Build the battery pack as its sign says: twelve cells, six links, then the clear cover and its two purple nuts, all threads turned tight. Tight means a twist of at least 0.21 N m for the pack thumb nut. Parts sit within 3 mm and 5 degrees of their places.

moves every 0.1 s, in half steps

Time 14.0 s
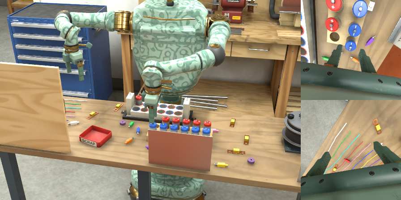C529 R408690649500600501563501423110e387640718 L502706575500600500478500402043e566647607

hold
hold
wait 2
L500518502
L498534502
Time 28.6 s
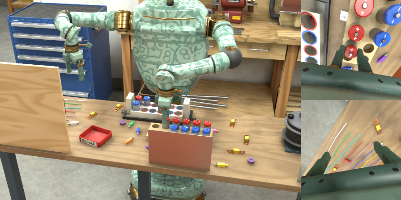C529 R408690649500600501563501423110e387639718 L515715586501600500479500402031e583649606

L500472502
L500438502
L501408504
L495392509
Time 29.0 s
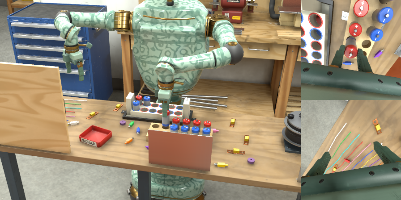C529 R408690649500600501563501423110e387639718 L515704586501600500479500402031e584642605

L480400528
L464418552
L448446577
L438472593
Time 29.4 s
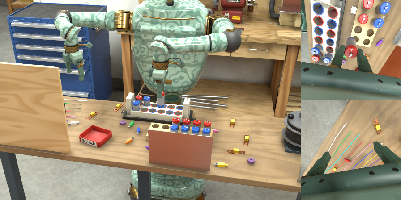C529 R408690649500600501563501423110e387639718 L508687596501600500479500402031e579630606

L433500598
L434522594
L446546580
L461562559
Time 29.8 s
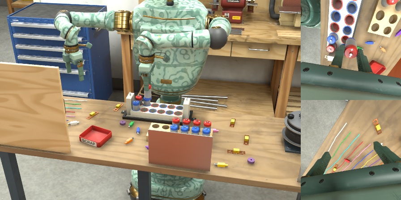C529 R408690649500600501563501423110e387639718 L494691616501600500479500402031e565629608

L477568532
L492562511
L500538502
hold
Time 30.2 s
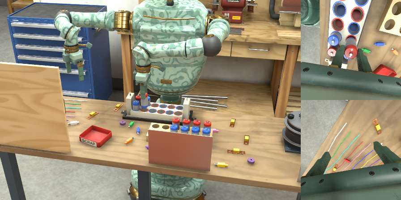C529 R408690649500600501563501423110e387639718 L491704620501600500479500402031e561637608

hold
hold
L500508500e500514498
L500518500
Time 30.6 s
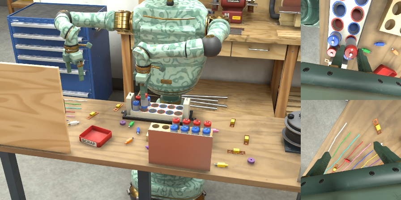C529 R408690649500600501563501423110e387640718 L491704620501600500479500402031e561638608

L500528500
L500530502
L500534502
L500534502
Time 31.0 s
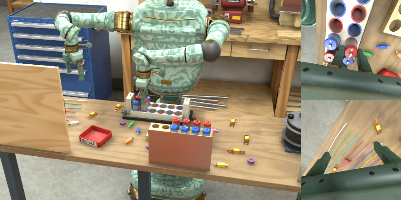C529 R408690649500600501563501423110e387640718 L491711620501600500479500402031e561643608

L502524500
L502514500
hold
hold
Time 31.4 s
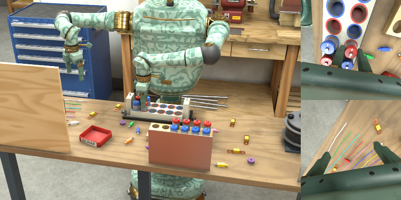C529 R408690649500600501563501423110e387640718 L491715620501600500479500402031e561646608

hold
L500502502500502500510
L500502502500502500507
L500502502500500500500
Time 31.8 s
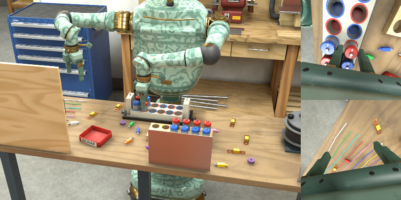C529 R408690649500600501563501423110e387640718 L491715620501600500478500402038e561646608

hold
L500494500
L500468500
L504438499
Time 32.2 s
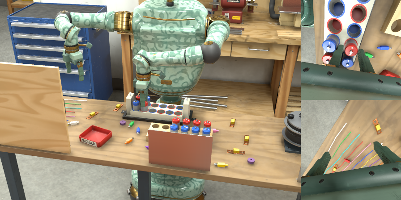C529 R408690649500600501563501423110e387640718 L491711620501600500478500402038e561644608

L514420488
L528422471
L552444447
L571470426
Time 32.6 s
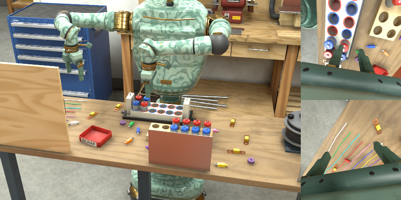C529 R408690649500600501563501423110e387640718 L499697611500600500478500402038e569634607

L583498414
L585516413500500500505
L583530414
L580536416
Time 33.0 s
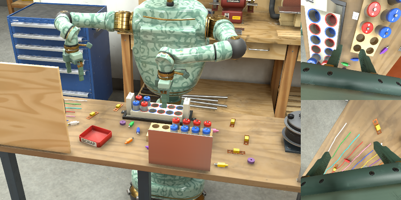C529 R408690649500600501563501423110e387640718 L517701593500600500478500402043e586638605

L567534428
L552528447
L528516473
hold
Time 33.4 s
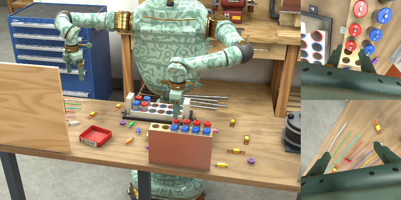C529 R408690649500600501563501423110e387640718 L527706584500600500478500402043e595643606

hold
hold
L500516500
L498534500
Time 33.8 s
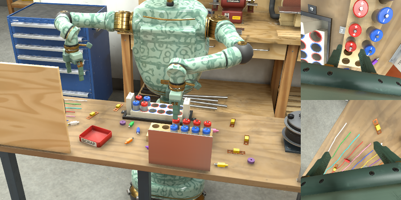C529 R408690649500600501563501423110e387640718 L526709584501600500478500402043e594644606

L498540502
L500534502
L500524502
L500514500500500500460
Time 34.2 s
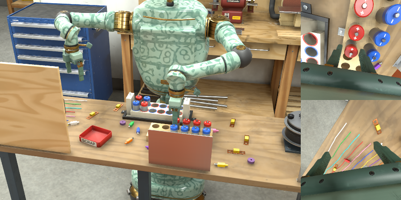C529 R408690649500600501563501423110e387640718 L526715584501600500478500402043e594649606

L500506500500500500460
L500500500500500500460
L500500502500500500490
L500494502500500500490
L500468502500500500490
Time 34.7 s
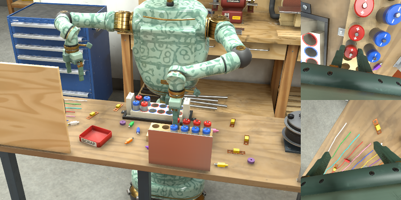C529 R408690649500600501563501423110e387640718 L526715584501600500478500402031e594649606

L500438502
L499428504
L496434513
L482446541
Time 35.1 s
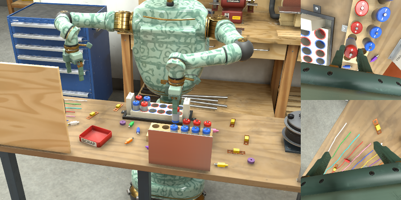C529 R408690649500600501563501423110e387640718 L525701586501600500478500402031e594641606

L467456572
L455464596
L449470610
L446476616
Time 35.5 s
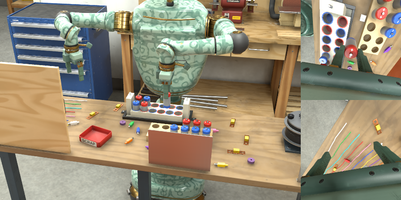C529 R408690649500600501563501423110e387640718 L515694606501600499478499402031e588633606

L446480616
L451486609e436482504
L457496598e436492506
L470516566e456506503
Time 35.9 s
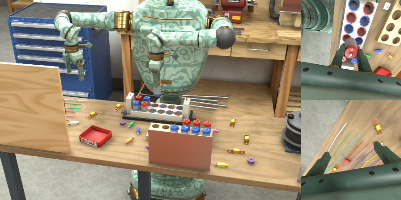C529 R408690649500600501563501423110e387639718 L505692628501600499478499402031e575628607

L485536533e474520500
L495552509
L500558502
L500538502
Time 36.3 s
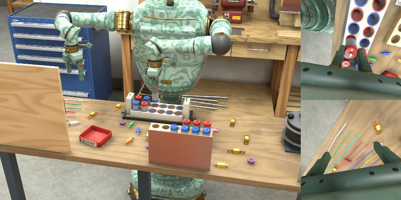C529 R408690649500600501563501423110e387640718 L504703630501600500478500402031e571634607

L500512500
hold
hold
L500508500
L500518502
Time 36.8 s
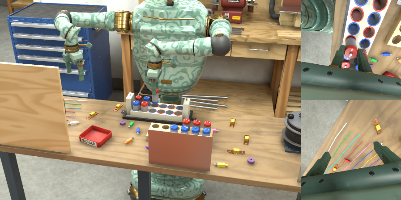C529 R408690649500600501563501423110e387640718 L504704630501600500478500402031e571636606

L500528502
L500532500
L500534500
L500532500
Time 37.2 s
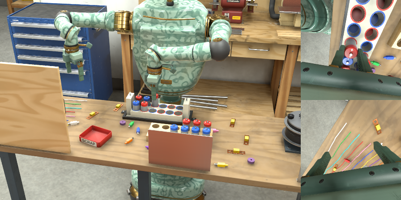C529 R408690649500600501563501423110e387640718 L504711630501600500478500402031e570641606

L500524502
L500514502
L500506500
hold
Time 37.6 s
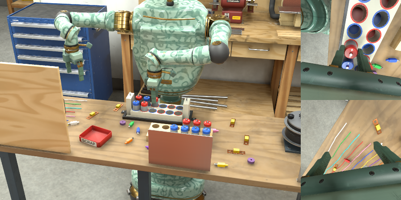C529 R408690649500600501563501423110e387640718 L504715630501600500478500402031e570644606

hold
L502502500500500500510
L502502500498500500507
hold
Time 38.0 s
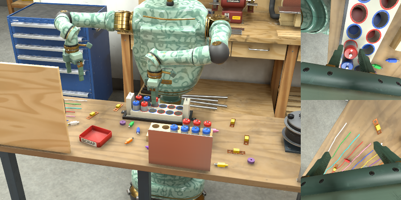C529 R408690649500600501563501423110e387640718 L504715630500600499478499402038e570644606

L500498502500500500500
L500480502
L500452502
L503428493
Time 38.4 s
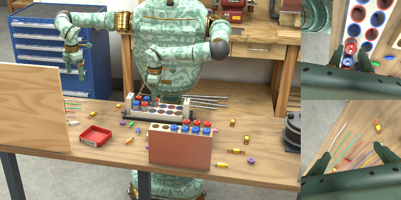C529 R408690649500600501563501423110e387640718 L504709630500600499478499402038e570640606

L507418479
L516428451
L527450417e552486496
L535476393e556508495
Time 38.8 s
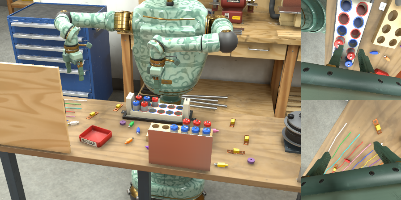C529 R408690649500600501563501423110e387640718 L507696620500600499478499402038e577632606

L538500384
L538514383500500500505
L538522383
L537528381
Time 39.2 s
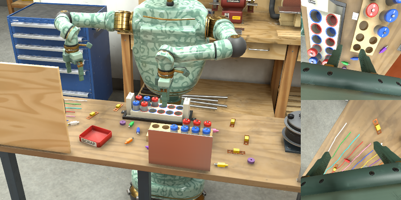C529 R408690649500600501563501423110e387640718 L516698592500600501478501402043e586637605

L536536383
L532536396
L527530417
L518522447
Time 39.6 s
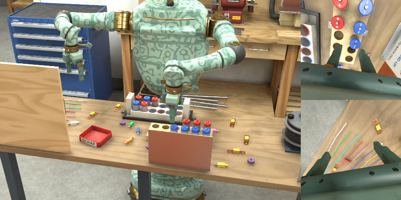C529 R408690649500600501563501423110e387640718 L523705571501600501478501402043e586644605

L506510477
hold
hold
L500500502
